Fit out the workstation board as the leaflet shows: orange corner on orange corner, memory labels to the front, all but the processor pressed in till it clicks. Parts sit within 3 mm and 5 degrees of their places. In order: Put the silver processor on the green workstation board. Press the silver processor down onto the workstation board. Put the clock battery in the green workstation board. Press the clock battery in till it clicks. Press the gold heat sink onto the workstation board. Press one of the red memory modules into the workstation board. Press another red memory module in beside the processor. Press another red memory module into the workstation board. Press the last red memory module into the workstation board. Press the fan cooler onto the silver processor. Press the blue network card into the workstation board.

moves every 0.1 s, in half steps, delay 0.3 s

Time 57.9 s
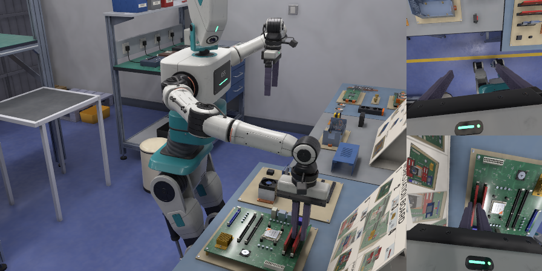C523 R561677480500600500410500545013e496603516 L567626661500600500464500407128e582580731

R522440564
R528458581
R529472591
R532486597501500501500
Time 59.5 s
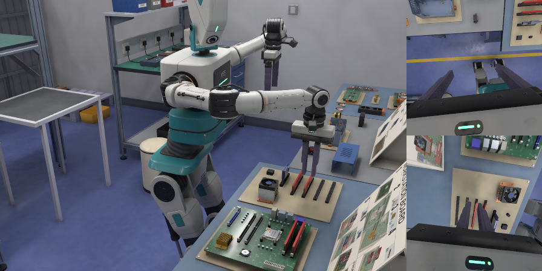C523 R584666550500600499411500545020e514594526 L567626661500600500464500407128e582580731

R511534529
R505526513
R500520503
R500510500
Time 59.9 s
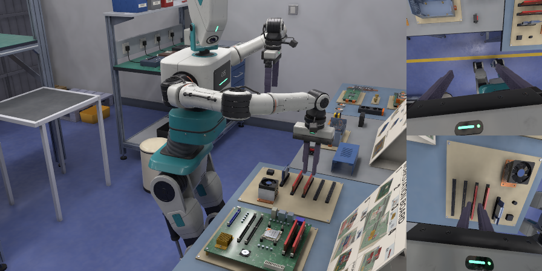C523 R588673563499600500411499545020e521597532 L567626661500600500464500407128e582580731

hold
hold
R499510499
R500520497
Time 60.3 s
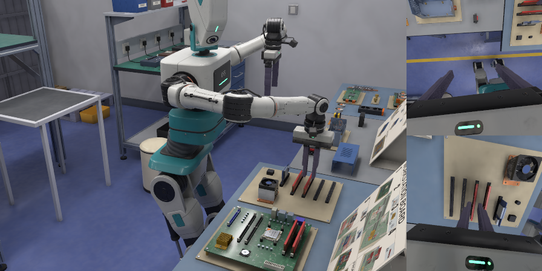C523 R589676563500600500411500545020e522599532 L567626661500600500464500407128e582580731

R500532497
R500536500
R499530501
R500518500500500500480
hold
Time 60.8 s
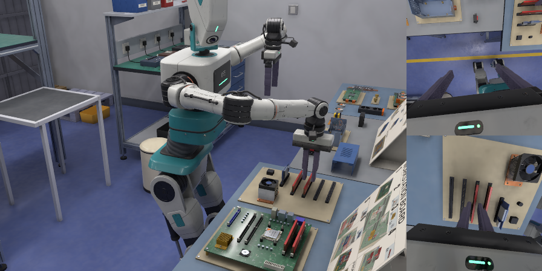C523 R589680563500600500411500545020e522601532 L567626661500600500464500407128e582580731

R500502500
hold
R500500500
hold
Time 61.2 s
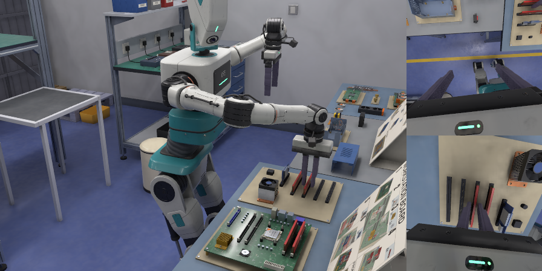C523 R589685563499600500411499545020e522603532 L567626661500600500464500407128e582580731

R500498500
R500486500
R499470499500498500500
R494448492500488500500
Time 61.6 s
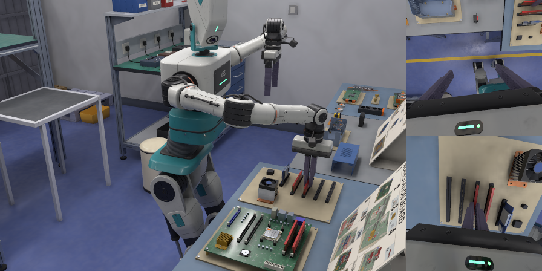C523 R588685563500600500411499545005e522603532 L567626661500600500464500407128e582580731

R485434483500474500500
R477438472500456500500
R469452463499444501500e464474477
R465466459499438501500
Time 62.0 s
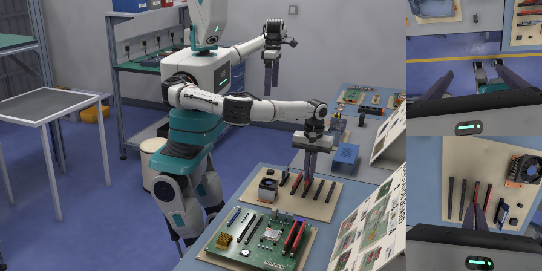C523 R588678562500600500409500541005e521600531 L567626661500600500464500407128e582580731

R462474456500434500500
R462480453501434501500
R462482453500434503500
R462486453499434501500
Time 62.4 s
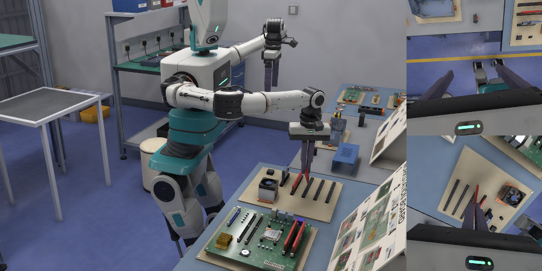C523 R581667554500600500400500497005e510595524 L567626661500600500464500407128e582580731

R460490452500434500500
R458494452500434500500
R459496450500436500500
R460496452500436500500
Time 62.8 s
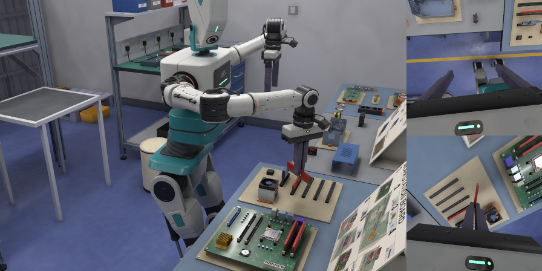C523 R572663543500600499414499449005e500595519 L567626661500600500464500407128e582580731

R460498452500434500500e452498487
R459500453499434501500e450500489
R460500452499434501500
R459504450499434501500
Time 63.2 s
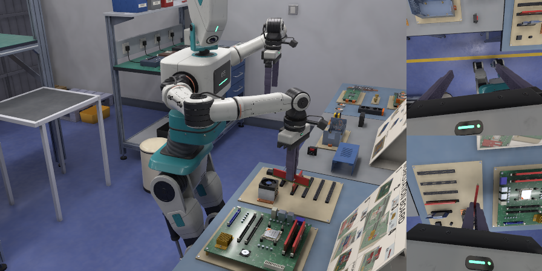C523 R565662534500600500442500418005e492596516 L567626661500600500464500407128e582580731

R459506450500434500500
R459506453500434500500
R460506452499434501500
R460506452499434501500
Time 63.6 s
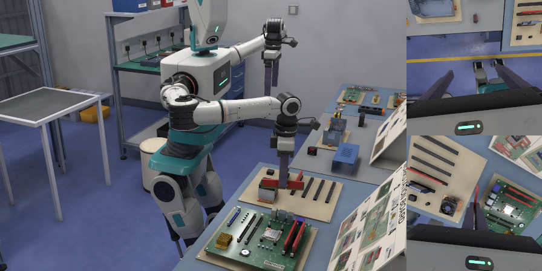C523 R556662523500600499489499401005e481597513 L567626661500600500464500407128e582580731

R460508452501436501500
R459512453500436500500
R460516452500434500500
R459518450499434501500
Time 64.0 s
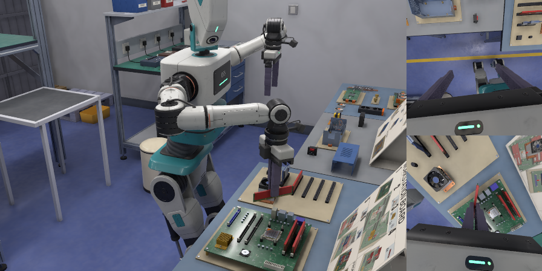C523 R546664511500600499543499410005e470600512 L567626661500600500464500407128e582580731

R458522449499438501500
R462528456500456500500
R471532467500476500500
R485528481500490500500
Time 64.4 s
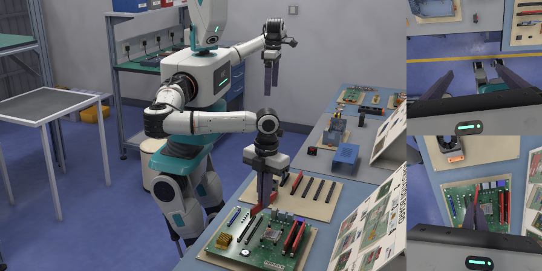C523 R538667502500600500577500436005e464602513 L567626661500600500464500407128e582580731

R496520493
R500510500
hold
hold
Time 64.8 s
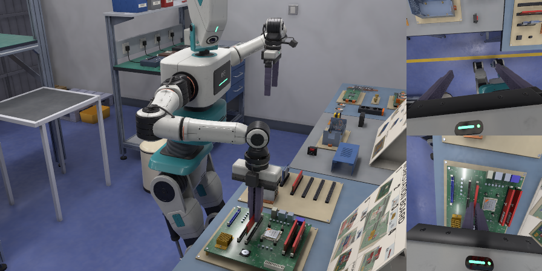C523 R532673494500600500589500455005e459604513 L567626661500600500464500407128e582580731

R501500501500498500500
R501504501
R501514501
R500524500
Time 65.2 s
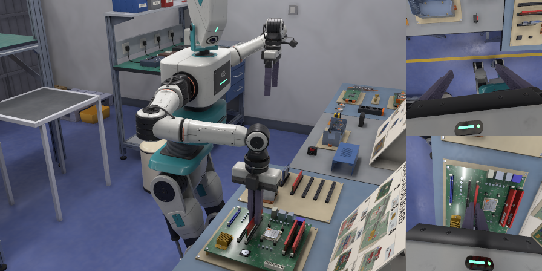C523 R532675494500600500589500455005e459604513 L567626661500600500464500407128e582580731

R500526500
R499528501
R499530501
R499536501e501500499
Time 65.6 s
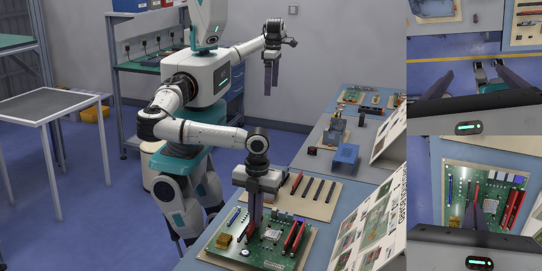C523 R532678495501600500590499456005e459605513 L567626661500600500464500407128e582580731

R499538501e501500499
Re501502499
hold
hold
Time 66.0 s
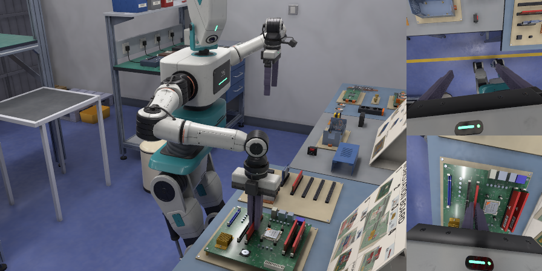C523 R532680495501600500589499455005e460604513 L567626661500600500464500407128e582580731

R500514500500500500500
R500502500500500500510
R500500500500500500508
hold
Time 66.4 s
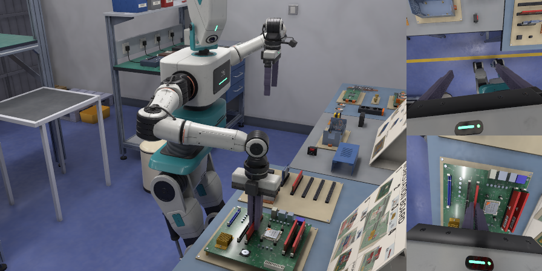C523 R532680495501600500589499455005e459604513 L567626661500600500464500407128e582580731

hold
hold
hold
R500498500
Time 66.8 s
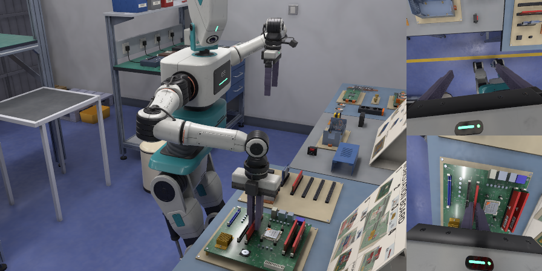C523 R532680495501600500589499455015e459604513 L567626661500600500464500407128e582580731

R500486500
R501470501
R502448504
R507428510500500500507
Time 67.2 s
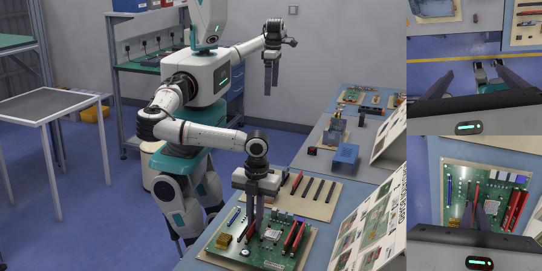C523 R532679495501600500589499455013e459604513 L567626661500600500464500407128e582580731

R519422526
R532430547
R544450567e535480498
R552472579e544480497
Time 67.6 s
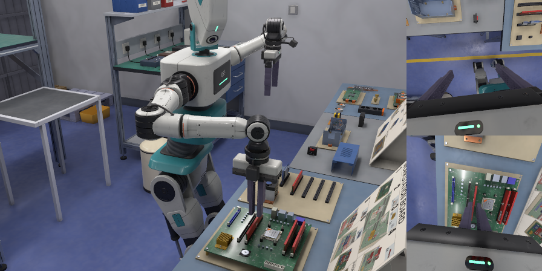C523 R533667496501600499589499455013e459603513 L567626661500600500464500407128e582580731

R555488585e551482499
R556500586
R558506588
R558512588
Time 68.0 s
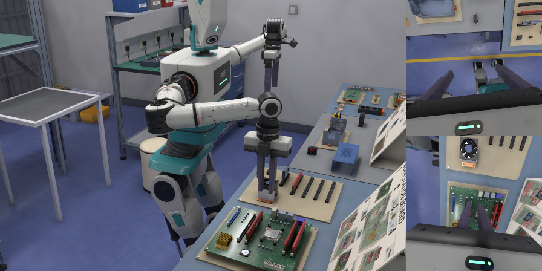C523 R544657514501600499589499455020e470598513 L567626661500600500464500407128e582580731

R556516586
R556520586
R555522585e576492519
R556524583
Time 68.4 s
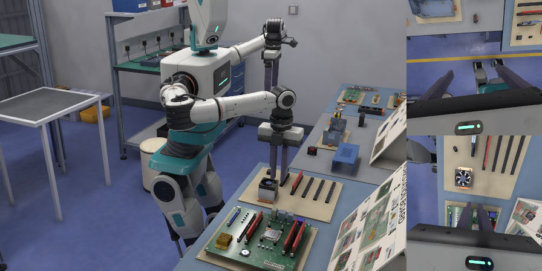C523 R557659533500600499589499455020e484597514 L567626661500600500464500407128e582580731

R556526583
R555530582
R553534578
R546536571
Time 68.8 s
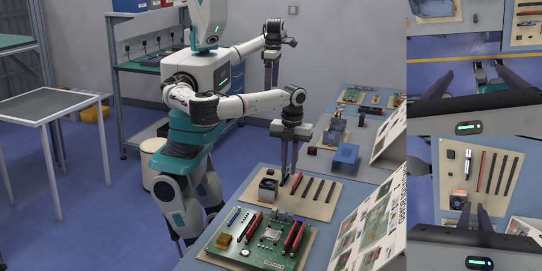C523 R569664551500600499589499455020e501596519 L567626661500600500464500407128e582580731

R533534550
R519532529
R507526513
R503520503
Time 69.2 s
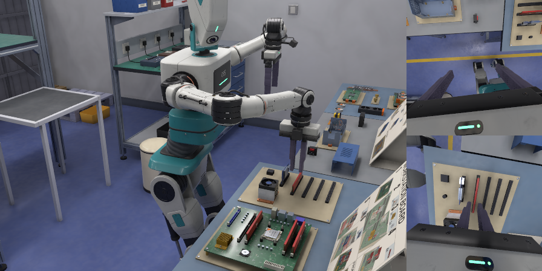C523 R578671565500600499589499455020e513598525 L567626661500600500464500407128e582580731

R501510499
hold
R500500500
hold
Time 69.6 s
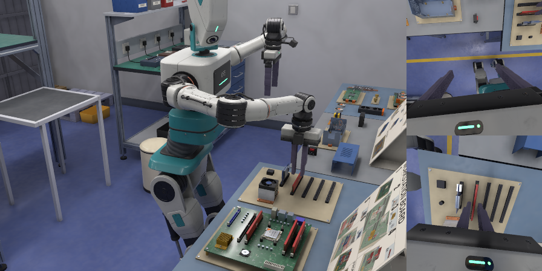C523 R580676568501600499589499455020e517601528 L567626661500600500464500407128e582580731

R500502500
R500510500501500501500
R500520500
R500530500
R500536500e500510500
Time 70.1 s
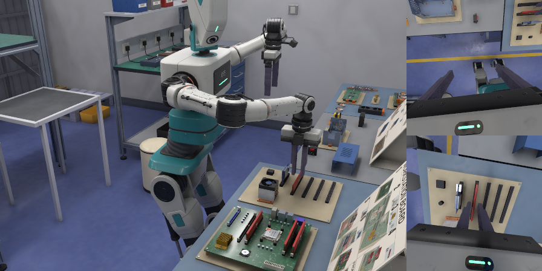C523 R580677568501600500589499455020e517601527 L567626661500600500464500407128e582580731

R499528501e500506500
R500516500e500504500
R500508500
hold
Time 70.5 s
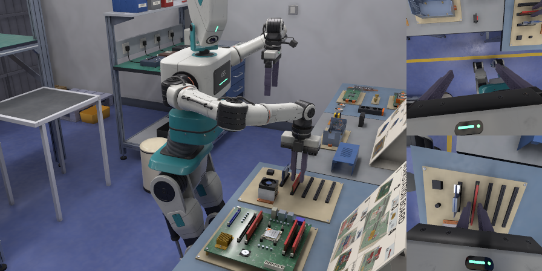C523 R580684568500600500589500455020e517604528 L567626661500600500464500407128e582580731

hold
R500498500500500500480
hold
hold
hold
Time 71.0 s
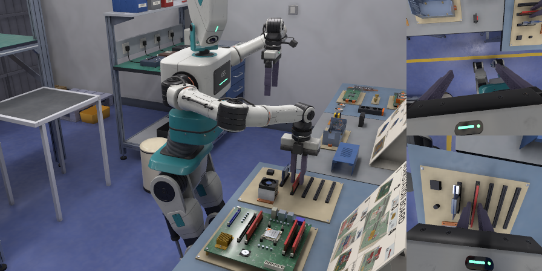C523 R580685568500600500589500455020e517604528 L567626661500600500464500407128e582580731

hold
hold
hold
R500488500
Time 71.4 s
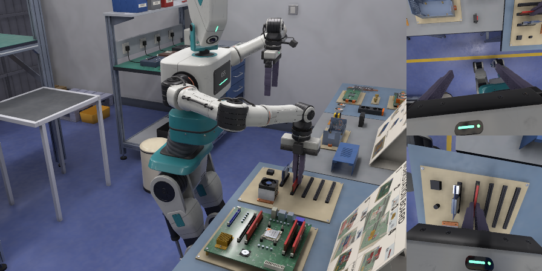C523 R580685568500600500589500455005e517604528 L567626661500600500464500407128e582580731

R499472499
R491456489
R479448472
R463448451
R447458431500500500500
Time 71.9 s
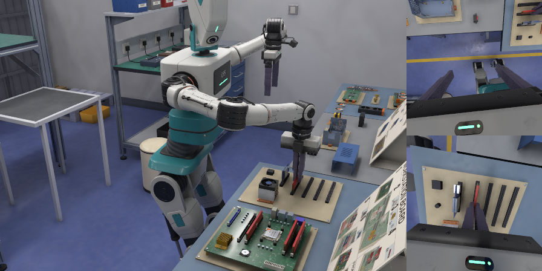C523 R580682568500600500589500455005e517603528 L567626661500600500464500407128e582580731

R440468421
R437476418
R435484417
R437488415e414500477
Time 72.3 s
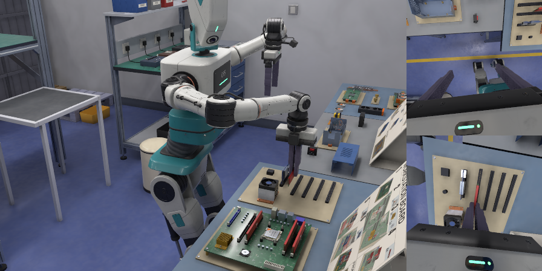C523 R570670555501600500590499455005e501598519 L567626661500600500464500407128e582580731

R437490415e419498484
R437494415
R435498414
R435500414
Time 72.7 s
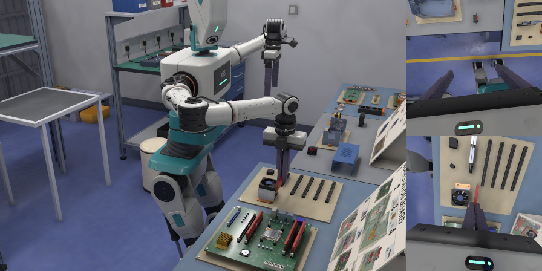C523 R557667537501600500590499455005e482598513 L567626661500600500464500407128e582580731

R437504415
R437506415
R438512417
R441518422
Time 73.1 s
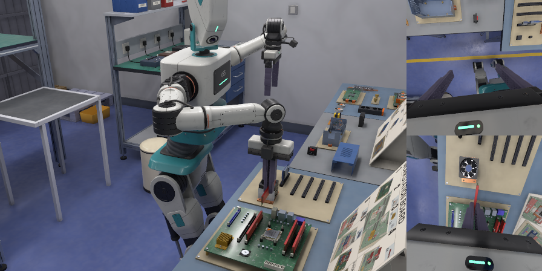C523 R543666518501600500590499455005e465601512 L567626661500600500464500407128e582580731

R453526439
R468528458
R484526479
R496520493
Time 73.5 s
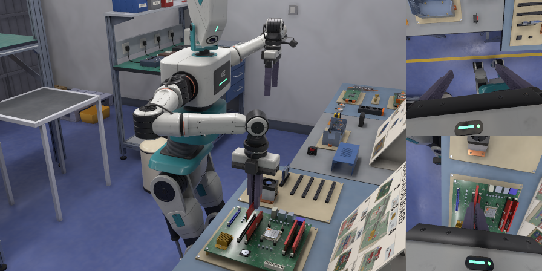C523 R530670501501600501589500455005e455604514 L567626661500600500464500407128e582580731

R500510500
R501504501
hold
hold
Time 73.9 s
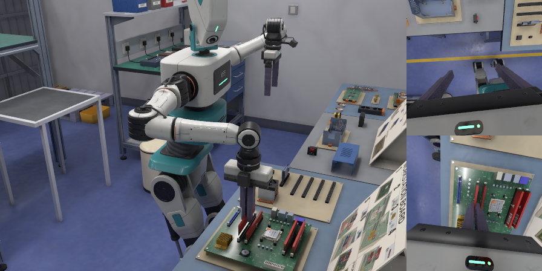C523 R527675497501600500590500455005e453604514 L567626661500600500464500407128e582580731

hold
R501504501
R501514501
R500522500
R500526500
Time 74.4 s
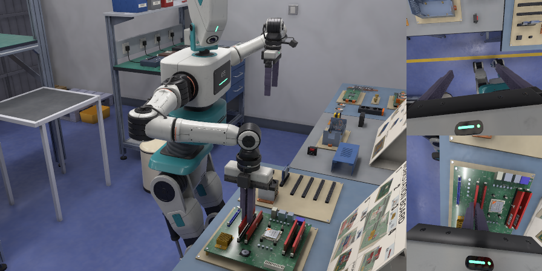C523 R527675497501600500589499455005e453604514 L567626661500600500464500407128e582580731

R500528500
R500530500
R500536500
hold
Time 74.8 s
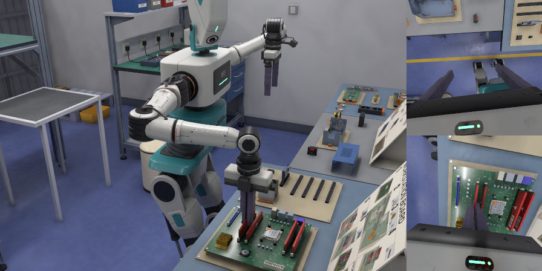C523 R527678497501600500589499455005e454605514 L567626661500600500464500407128e582580731

hold
hold
R500514500500500500500
R500502500499500499510
